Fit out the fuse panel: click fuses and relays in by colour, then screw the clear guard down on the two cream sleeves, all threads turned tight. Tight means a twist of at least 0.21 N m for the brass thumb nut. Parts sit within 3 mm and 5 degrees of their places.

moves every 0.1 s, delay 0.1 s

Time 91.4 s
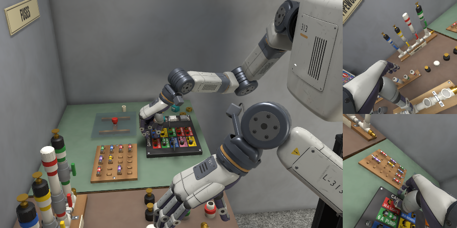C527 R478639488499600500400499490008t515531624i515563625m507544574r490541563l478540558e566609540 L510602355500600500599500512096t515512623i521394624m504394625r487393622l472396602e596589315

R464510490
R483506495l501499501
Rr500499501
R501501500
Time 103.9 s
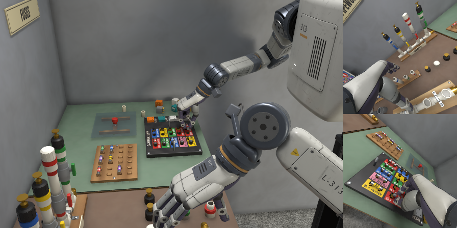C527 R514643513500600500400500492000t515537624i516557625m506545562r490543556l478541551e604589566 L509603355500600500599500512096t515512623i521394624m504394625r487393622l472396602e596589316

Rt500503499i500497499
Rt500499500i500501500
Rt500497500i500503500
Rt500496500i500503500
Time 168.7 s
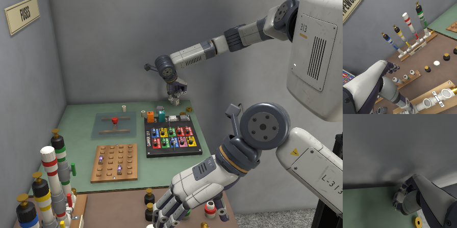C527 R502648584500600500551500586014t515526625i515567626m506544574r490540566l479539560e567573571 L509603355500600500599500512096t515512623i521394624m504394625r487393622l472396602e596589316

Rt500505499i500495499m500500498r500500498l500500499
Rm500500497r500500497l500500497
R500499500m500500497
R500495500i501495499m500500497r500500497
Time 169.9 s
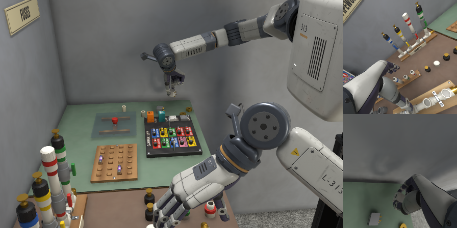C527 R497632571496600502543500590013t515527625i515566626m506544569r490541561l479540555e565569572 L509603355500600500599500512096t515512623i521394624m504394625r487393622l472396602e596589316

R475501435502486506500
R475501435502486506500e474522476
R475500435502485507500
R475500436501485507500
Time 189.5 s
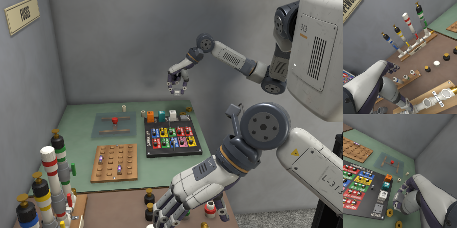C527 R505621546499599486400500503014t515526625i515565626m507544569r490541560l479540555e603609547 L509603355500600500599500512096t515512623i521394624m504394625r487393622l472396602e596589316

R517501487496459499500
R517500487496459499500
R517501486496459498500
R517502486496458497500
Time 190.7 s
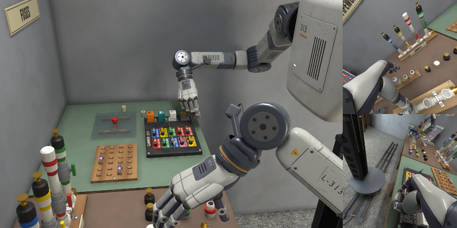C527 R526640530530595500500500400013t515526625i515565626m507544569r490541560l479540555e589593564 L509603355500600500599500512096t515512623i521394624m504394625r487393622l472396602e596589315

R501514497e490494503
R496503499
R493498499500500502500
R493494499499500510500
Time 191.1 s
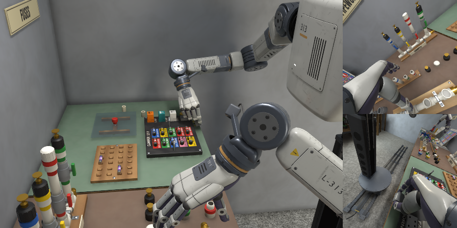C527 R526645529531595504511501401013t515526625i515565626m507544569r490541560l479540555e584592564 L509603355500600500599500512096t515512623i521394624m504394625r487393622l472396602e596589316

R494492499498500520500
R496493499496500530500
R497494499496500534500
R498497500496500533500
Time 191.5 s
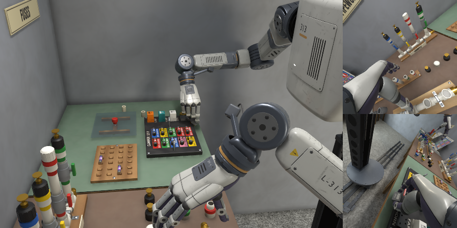C527 R523643529503600500512500401013t515526625i515565626m507544569r490541560l479540555e591590566 L509603355500600500599500512096t515512623i521394624m504394625r487393622l472396602e596589316

R498498500497500527500
R498500501498500517500
R498499500
R499496500
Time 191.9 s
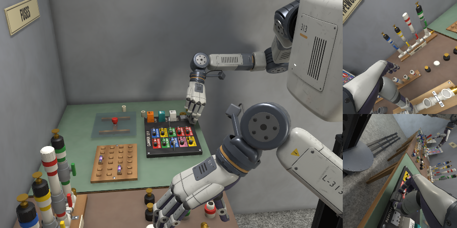C527 R521642529473596497512500401013t515526625i515565626m507544569r490541560l479540555e607593562 L509603355500600500599500512096t515512623i521394624m504394625r487393622l472396602e596589316

R498492501500500499500
R494487505501500493500
R487486511502500487500
R479489518502500479500
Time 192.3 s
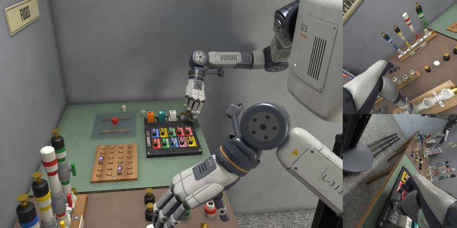C527 R520639530477597497512500401013t515526625i515565626m507544569r490541560l479540555e606592563 L509603355500600500599500512096t515512623i521394624m504394625r487393622l472396602e596589316

R475496522502500475500
R477500521503500476500
R483502517503500482500
R491502509502501490500
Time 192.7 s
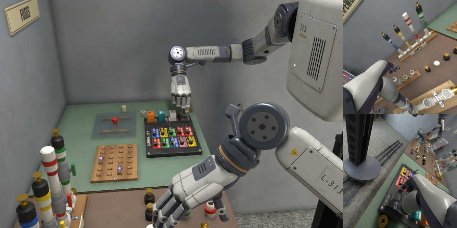C527 R512637537507600501512500401013t515526625i515565626m507544569r490541560l479540555e584586568 L509603355500600500599500512096t515512623i521394624m504394625r487393622l472396602e596589316

hold
R500500500500500499500
hold
hold
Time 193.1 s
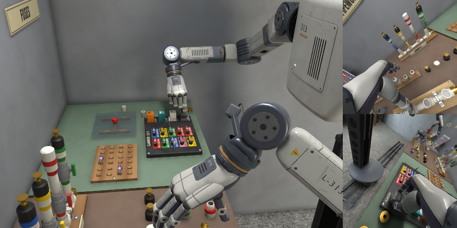C527 R511638539513599502511500401013t515526625i515565626m507544569r490541560l479540555e578586567 L509603355500600500599500512096t515512623i521394624m504394625r487393622l472396602e596589316

hold
R499501499500501498500t501510497i501492498
R499501498500501496500t502516495i502486496m500500498r500501499l500501499
R499503498500501496500t502518495i502483495m500500497r500501498l500501498
R499504499m500500497r500501497
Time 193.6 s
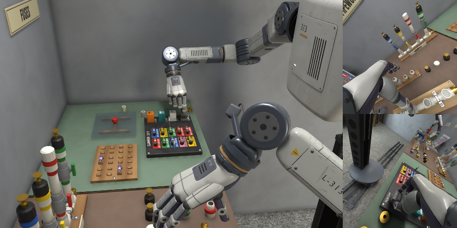C527 R511638539515599502511500401012t515527624i515565625m507544568r490541560l479540555e577586567 L509603355500600500599500512096t515512623i521394624m504394625r487393622l472396602e596589316

R501504500m500500497l500501498
R502503500i503483495r499501498l500501498
R502502499m500501498r499501498
R499502498
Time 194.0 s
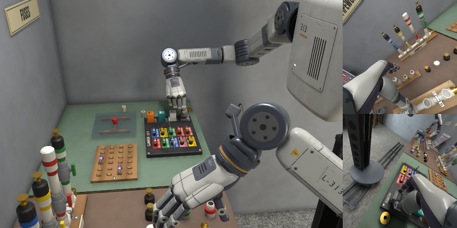C527 R511639538517599502510500401012t515528624i515565625m507544564r490542557l478541552e576587566 L509603355500600500599500512096t515512623i521394624m504394625r487393622l472396602e596589316

R497502499
R497502501
R499502502
R501502503
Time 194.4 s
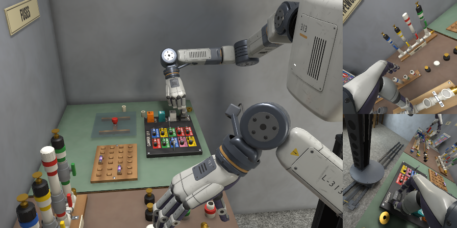C527 R510639538517599502510500401012t516527624i516565625m507545563r490543556l478542551e576587566 L509603355500600500599500512096t515512623i521394624m504394625r487393622l472396602e596589316

R502503502
R501504500
R501505499
R500505500
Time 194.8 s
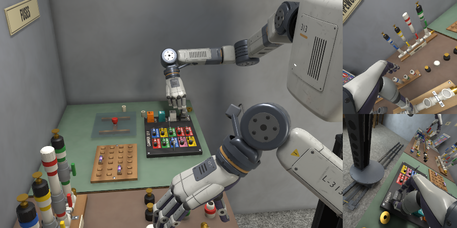C527 R511639538517599501510500401012t515528624i516565626m507545563r490543556l478542551e576587566 L509603355500600500599500512096t515512623i521394624m504394625r487393622l472396602e596589316

R500505500
hold
hold
R501508501t502528490i504473489
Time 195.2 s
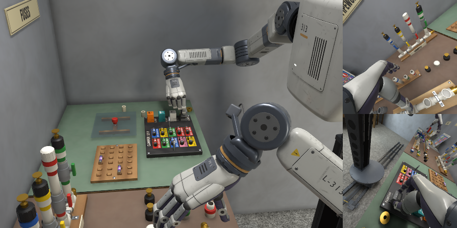C527 R511640538517599502510500401012t516528624i516565625m507545563r490543556l478542551e576587566 L509603355500600500599500512096t515512623i521394624m504394625r487393622l472396602e596589316

R501512500t505541480i508461479
R501515500t504542479i506460478
R501517500
R501517500i507459477
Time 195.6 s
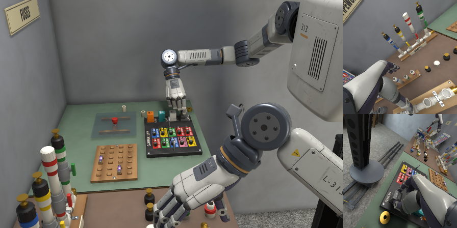C527 R510641538516599502510500401011t516529624i516564625m507545563r490543556l478542551e576588565 L510603354500600500599500512096t515512623i521394624m504394625r487393622l472396602e596589316

R501515500
hold
R500512500
R500506500
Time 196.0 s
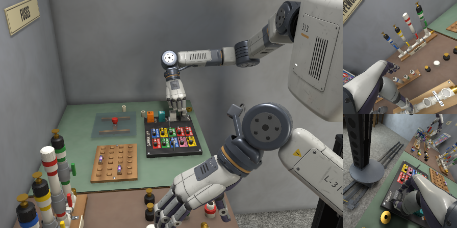C527 R511642538516599502510500401011t515528624i516564625m507545563r490543556l478542551e576588565 L510603354500600500599500512096t515512623i521394624m504394625r487393622l472396602e596589316

R500499500
R500498500
hold
hold
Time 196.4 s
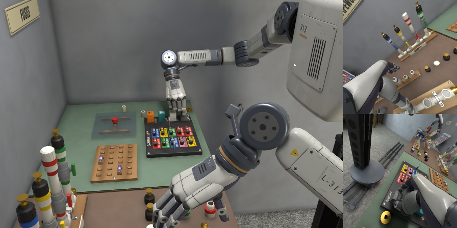C527 R511641538517599502510500401011t515528624i516564625m507545563r490543556l478542551e576588565 L509603355500600500599500512096t515512623i521394624m504394625r487393622l472396602e596589316

hold
hold
Rt502523493i503478492
Rt500499500i500499500
Rt500498500i500502500
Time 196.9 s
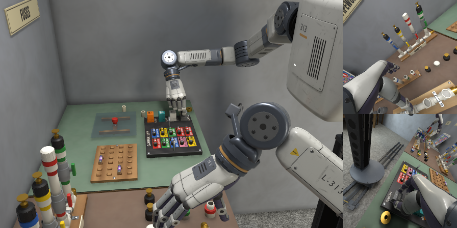C527 R511641538517599502510500401012t515527624i515564625m507545563r490543556l478542551e576588565 L509603355500600500599500512096t515512623i521394624m504394625r487393622l472396602e596589316

Rt500497500i500504500
Rt500492500i500509500m500499503r500499502l500499501
Rt500492500i500509500m500499506r500500504l501498503
Rt500495500i500505500r500499504l500499503
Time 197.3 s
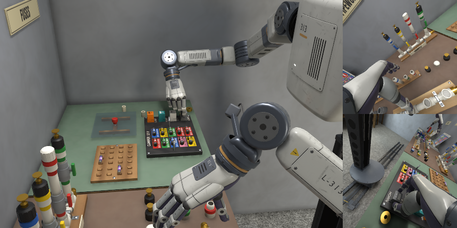C527 R511641538517599502510500401021t515521624i515571625m507544565r490542557l478541552e576588565 L509603355500600500599500512096t515512623i521394624m504394625r487393622l472396602e596589316

Rt500499500m500500506r501497504l501499505
R500495500t500501500m499500505r500498504
R500485500r500498504l501499504
R493478502500504502500t500506500i499496500m500500503r500500504l500499503
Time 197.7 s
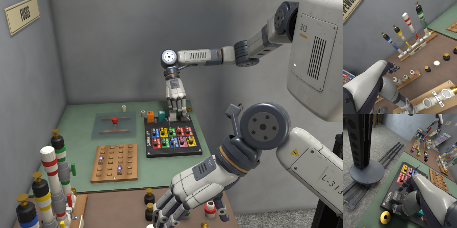C527 R511640538517599502510500401025t515519624i515574625m506544572r490540563l479540557e576588566 L509603355500600500599500512096t515512623i521394624m504394625r487393622l472396602e596589316

R482478506500511504500t500505500
R467484511500519507500i500496500
R455489515500525510500t500499500i500499500
R448494517502528512500t501510498i502489498m500500499r500500499l501501499
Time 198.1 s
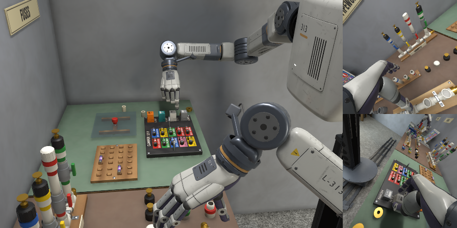C527 R502632541511599499494500400018t515524624i515571625m507543574r490540566l478539560e575585567 L509603355500600500599500512096t515512623i521394624m504394625r487393622l472396602e596589316

R446499517503529512500t500503500i500497500m499500500r500501500l501500500
R447505517504529511500t501514497i501487497m500500499r500500499l500500499
R448515515505529511500t500497501i499502501m500500501r500500501l500500501
R455522513506525509500i499503501
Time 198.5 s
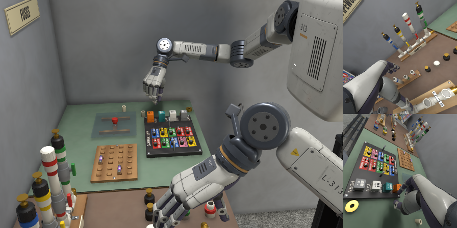C527 R481632547496600501457500410005t516532623i516561624m506543574r490540565l479539559e571588564 L509603355500600500599500512096t515512623i521394624m504394625r487393622l472396602e596589316

R466526509505518507500
R479520506503511505500
R491512503
R498504501501502501500i500501500
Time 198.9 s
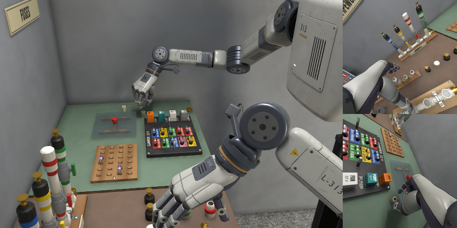C527 R469640551489599508439500421014t515526624i515567625m506544575r490540566l479539560e567592559 L509603355500600500599500512096t515512623i521394624m504394625r487393622l472396602e596589316

hold
hold
R500503500
R499507501501500500500
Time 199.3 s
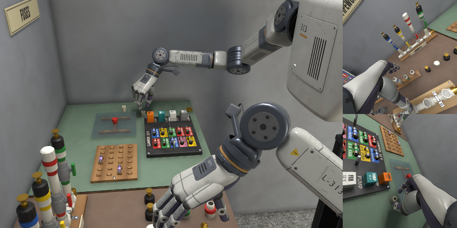C527 R469641551489599508438500422015t515526624i515567625m506544575r490540566l479539560e567593559 L509603355500600500599500512096t515512623i521394624m504394625r487393622l472396602e596589316

R499512501
R498514502
R498514501
R499512501
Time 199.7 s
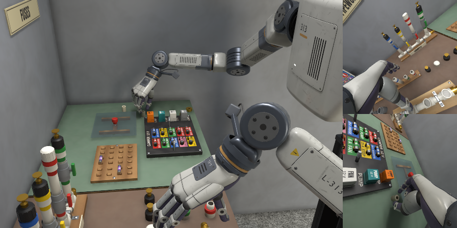C527 R469645551489599509438500422015t515526624i515567625m506544575r490540566l479539560e567594558 L509603355500600500599500512096t515512623i521394624m504394625r487393622l472396602e596589316

R499509500
R500505501t500505500i500495500
hold
Rt500505500i500495500
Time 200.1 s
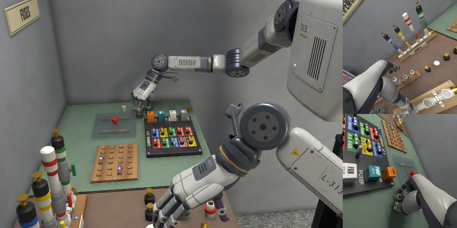C527 R468648552489599509438500422011t515528624i515565626m506544575r490540566l479539560e566595556 L509603355500600500599500512096t515512623i521394624m504394625r487393622l472396602e596589316

R500500500t500504500i501495500
Rt500504500i501495500
Rt500504500i501494500
Rt500504498i500495498m500500499r500500499l500500499
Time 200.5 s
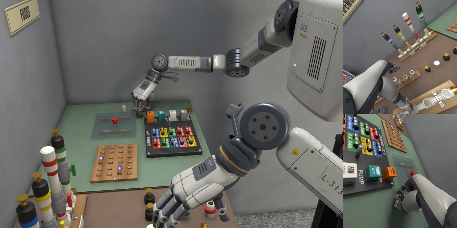C527 R468648552489599509438500422005t515532625i516561626m506544575r490540566l479539560e566595556 L509603355500600500599500512096t515512623i521394624m504394625r487393622l472396602e596589316

Rt501510497i501490496m500500497r500500497l500500497
R500500500t501515495i502487494l501500497
R500495500m500500497r500500497
R500487500m500500497r500500497l501501497
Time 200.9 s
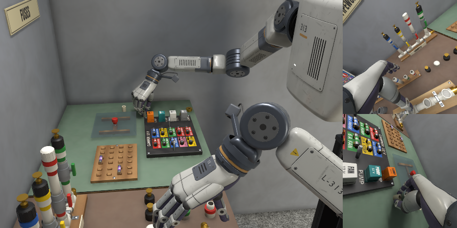C527 R468648552489599509438500422004t515532624i516559625m506544572r490540564l479539557e566595556 L509603355500600500599500512096t515512623i521394624m504394625r487393622l472396602e596589316

R500474499i502488496m500500497r500500497
R502465496m500500497r500500497
R508463481500504500500t502514495m500500497r500500497l500500498
R516468465500507500500
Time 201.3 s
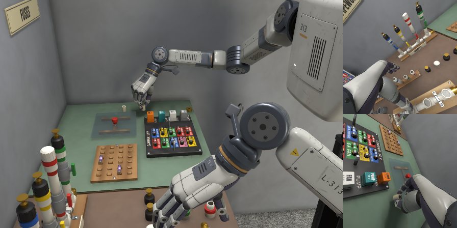C527 R469638551489599509438500422004t515533624i516559625m507544569r490540560l479540555e567592559 L509603355500600500599500512096t515512623i521394624m504394625r487393622l472396602e596589316

R523481449500510500500t502514496i502487496m500500497r500501497l500500498
R526492443500512500500
R526500441499513500500t502513496m500500497l500501498e523517492
R526501440499513500500e519521486
